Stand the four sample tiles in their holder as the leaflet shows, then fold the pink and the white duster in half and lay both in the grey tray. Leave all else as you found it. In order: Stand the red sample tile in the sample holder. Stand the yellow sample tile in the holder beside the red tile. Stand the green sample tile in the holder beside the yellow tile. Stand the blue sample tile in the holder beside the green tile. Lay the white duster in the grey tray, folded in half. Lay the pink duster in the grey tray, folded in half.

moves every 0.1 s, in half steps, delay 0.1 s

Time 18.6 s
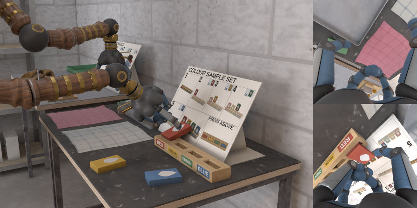C515 R509598551561571536562430535000t500519650i549500679m500477612r451500679e378547470 L443588669500600500529500404094t500639661i567500679m500526613r433500679e379523587

R515496511478502537500t500512483
R517498511476502539500t500511484
R517502511476502541500t500510486e629418545
R519506511476502541500e623416564
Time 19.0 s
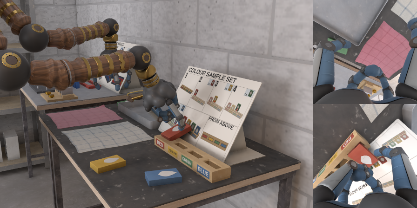C515 R512599552538590522579456544000t500520648i549500679m500478612r451500679e403534473 L443588669500600500529500404094t500639661i567500679m500526613r433500679e379523587

R519510511478502537500e600432583
R517516511481500529500t500511486e575450588
R511518509487500521500
R506516506493500510500
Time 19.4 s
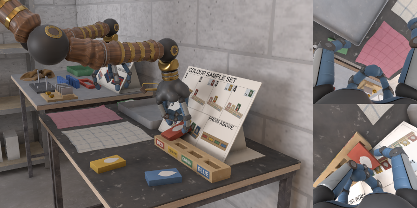C515 R516603554511599506587487547000t500519649i549500679m500477612r451500679e424520488 L443588669500600500529500404094t500639661i567500679m500526613r433500679e379523587

R502510502
R500506500498500500500
hold
R498500502t500510486
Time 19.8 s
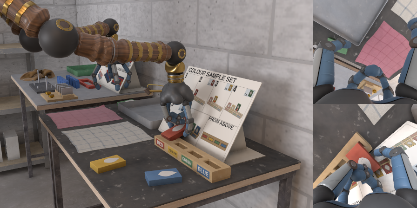C515 R517606555506600503588493547000t500520648i549500679m500478612r451500679e427517495 L443588669500600500529500404094t500639661i567500679m500526613r433500679e379523587

hold
hold
Rt500511486i498500500r502500500
Ri495500502r505500502
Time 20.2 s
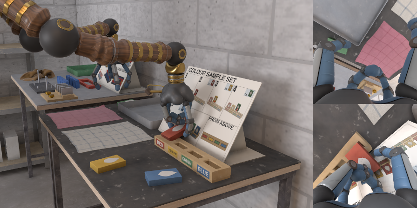C515 R518606555506600503588493548000t500519648i549500679m500477612r451500679e428517495 L443588669500600500529500404094t500639661i567500679m500526613r433500679e379523587

Ri495500502
Ri495500501r505500501
Rt500512484i494500501r508500500
Ri493500500r508500499
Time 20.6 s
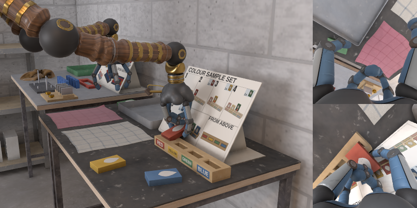C515 R517606555506600503588493547000t500519649i544500680m500477612r456500680e428517495 L443588669500600500529500404094t500639661i567500679m500526613r433500679e379523587

Rt500510487i492500500r509500499
Ri491500499r507500499
Ri491500498r509500498
Ri490500497r511501497
Rt500511486r512501496
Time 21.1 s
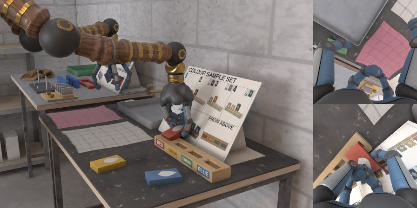C515 R517606555506600503588493547000t500519649i538500681m500477612r463500681e428517495 L443588669500600500529500404094t500639661i567500679m500526613r433500679e379523587

Rr513501495
hold
Rt500512484
R498494502
R498490502
R496482500502500498500
R496476498502500496500
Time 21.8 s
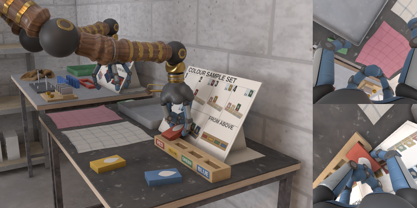C515 R518605555506600503588493547000t500520649i539500682m500478612r464501680e428517495 L443588669500600500529500404094t500639661i567500679m500526613r433500679e379523587

R494472498505500490500
R490470497509500482500
R486474495515500471500
R484478493520500463500
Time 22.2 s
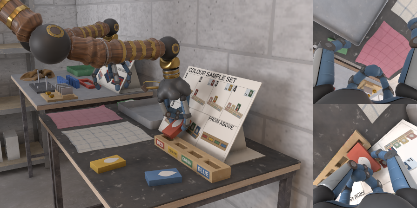C515 R517600554517598508586481547000t500519650i539500682m500477612r464501680e423520487 L443588669500600500529500404094t500639661i567500679m500526613r433500679e379523587

R480482491524500459500e401570439
R478484491526500457500e389572452
R478488493524500457500e382570472
R480490493522500459500
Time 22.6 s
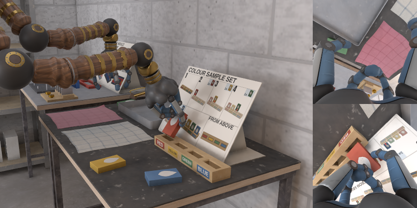C515 R514596553546585525575448540000t500520648i539500682m500478612r464500680e401536474 L443588669500600500529500404094t500639661i567500679m500526613r433500679e379523587

R480494493520500461500
R480496491518500463500
R482498493518500465500e416532496
R482500491520500463500e435512477
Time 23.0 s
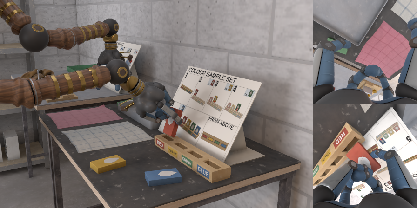C515 R511594551568564536556423531000t500520650i539499682m500477612r464500680e375549474 L443588669500600500529500404094t500639661i567500679m500526613r433500679e379523587

R481504489520500463500e442504471
R480506491520500465500e449506485
R480508493518498465500
R484504495515498473500
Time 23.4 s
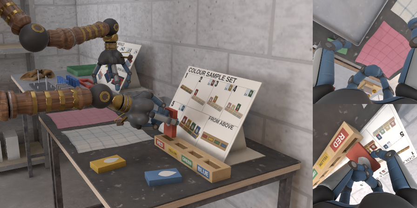C515 R508595550582538543533408518000t500520648i539499682m500478612r464500680e360552470 L443588669500600500529500404094t500639661i567500679m500526613r433500679e379523587

R488502497509500484500
R492500500505500490500
hold
R498496500
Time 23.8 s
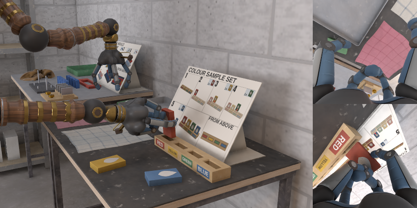C515 R506595549585525545522403513000t500520649i539499682m500478612r464499680e355553472 L443588669500600500529500404094t500639661i567500679m500526613r433500679e379523587

hold
hold
R496496500500500502500
R498496500500500504500
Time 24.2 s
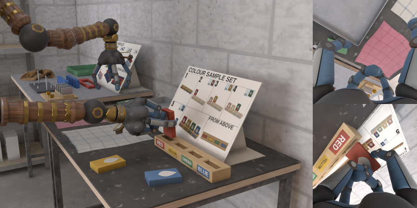C515 R506595549585525546522403513000t500520649i539499682m500477612r464499680e355553472 L443588669500600500529500404094t500639661i567500679m500526613r433500679e379523587

R498498500498498508500
R498498502499498510500
R498496502499498510500
R498496500498498508500
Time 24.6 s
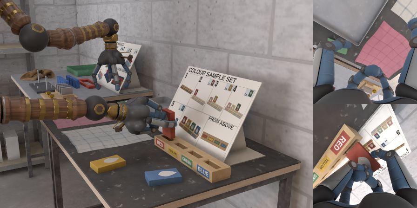C515 R506596549583531546528405513000t500520649i539499682m500478612r464499680e357552469 L443588669500600500529500404094t500639661i567500679m500526613r433500679e379523587

hold
R496496502
hold
hold
hold
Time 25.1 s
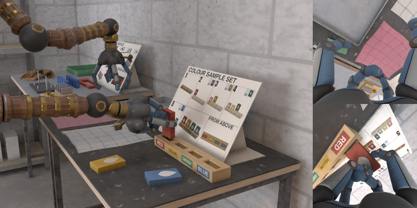C515 R506596549582534547531406514000t500520649i539499682m500477611r464500680e359551467 L443588669500600500529500404094t500639661i567500679m500526613r433500679e379523587

R496500500
R496506500498502498500
R496510500
R496514502
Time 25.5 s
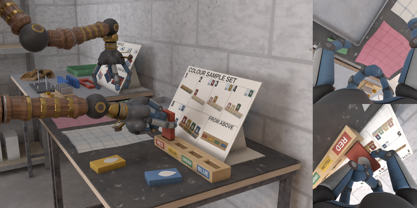C515 R506597549582533546530406515000t500520649i539499682m500477611r464500680e358551468 L443588669500600500529500404094t500639661i567500679m500526613r433500679e379523587

R496520502
R498522502
R498518500
R496512500
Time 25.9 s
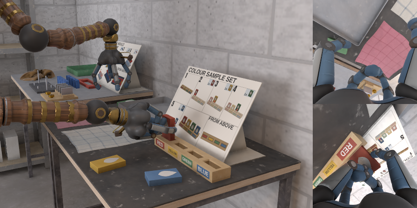C515 R506602549583533546530406515000t500519650i539499682m500477611r464500680e358552470 L443588669500600500529500404094t500639661i567500679m500526613r433500679e379523587

R496508500
hold
hold
Rt500510487i508500500m500497500r494500499
Rt500510487i506500499
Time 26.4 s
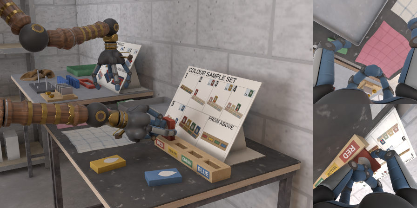C515 R506604549583533546530406515000t500520649i539499682m500477611r464500680e359552470 L443588669500600500529500404094t500639661i567500679m500526613r433500679e379523587

Ri506500499
Ri507500500r493500500
Rt500511485i505500499r492500500
Rt500511484r493500500
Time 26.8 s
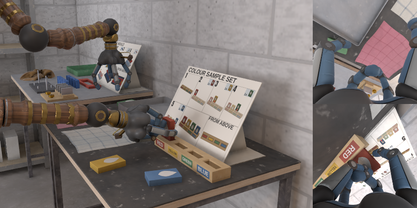C515 R506604549583533546530406515000t500519650i546499681m500477611r458500679e359552470 L443588669500600500529500404094t500639661i567500679m500526613r433500679e379523587

Rt500511485i501500498
Rt500510487r498500500
Rt500510487
Rt500510487
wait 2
R492496498
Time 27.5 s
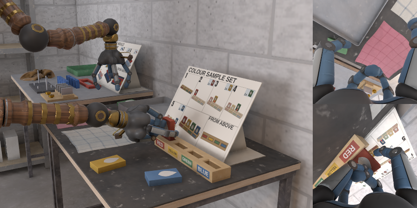C515 R506604549583533546530406515000t500520649i549499679m500477611r451500679e359552470 L443588669500600500529500404094t500639661i567500679m500526613r433500679e379523587

R486494495t500511485
R477490487498500504500t500511484
R469488480493500510500t500511485
R458488470487500519500t500510487
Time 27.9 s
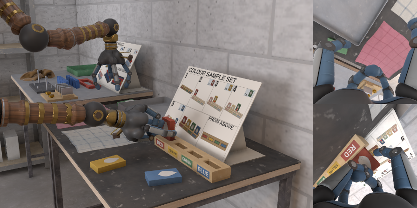C515 R504603547582535545531406515000t500520648i549499679m500477611r451500679e356552468 L443588669500600500529500404094t500639661i567500679m500526613r433500679e379523587

R448488465481498529500t500510487e504466432
R446492459476498537500e536446414
R448494457472498543500e556440419
R448494457468498548500
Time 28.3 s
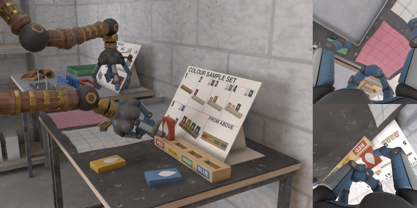C515 R493602539573556540549417527000t500520648i549499679m500477611r451500679e356545455 L443588669500600500529500404094t500639661i567500679m500526613r433500679e379523587

R446494455465496552500
R444496455465496556500t500511485
R446496455465496556500t500511484
R445496453465496556500t500511485
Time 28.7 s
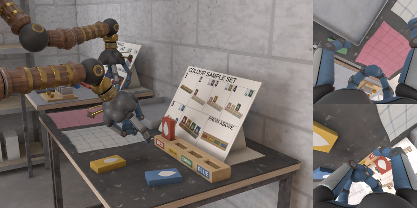C515 R481603528546586523574449544000t500520649i549499679m500477610r451500679e371532443 L443588669500600500529500404094t500639661i567500679m500526613r433500679e379523587

R445496453465496558500t500510487
R448500455467496558500t500510487
R452504458467496556500
R458510464471498550500e586468540
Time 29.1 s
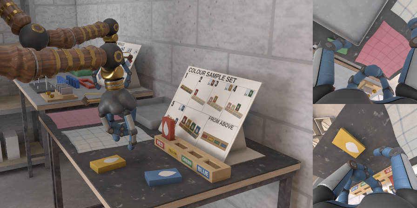C515 R468603517506600501584494554000t500520647i549499679m500477611r451500679e390522443 L443588669500600500529500404094t500639661i567500679m500526613r433500679e379523587

R467516474474498543500
R477522481480498535500t500511486
R486524493485498525500t500511485
R492520498491498514500
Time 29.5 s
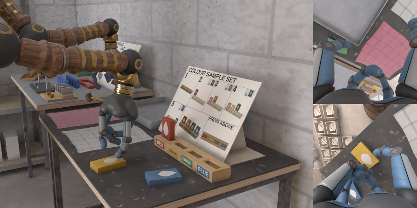C515 R460607510475595483579530553000t500520649i549499679m500477610r451500679e404517450 L443588669500600500529500404094t500639661i567500679m500526613r433500679e379523587

R496512500494500508500t500511485
R498506500t500510487
R498500502498500500500
hold
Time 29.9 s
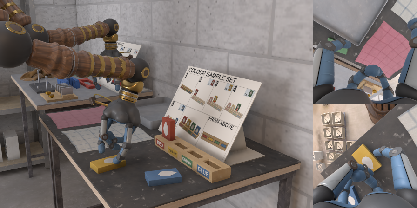C515 R459611509467592478576539552000t500520647i549499679m500477611r451500679e408518455 L443588669500600500529500404094t500639661i567500679m500526613r433500679e379523587

hold
R498502500
R498506500
R498512502t500511485
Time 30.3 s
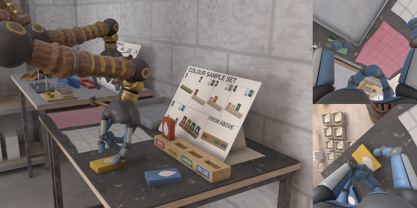C515 R459611509468592478576539552000t500520649i549499679m500477610r451500679e408518455 L443588669500600500529500404094t500639661i567500679m500526613r433500679e379523587

R498516502t500511484
R498518500t500511485
R498518500t500510487
R498512500t500510487
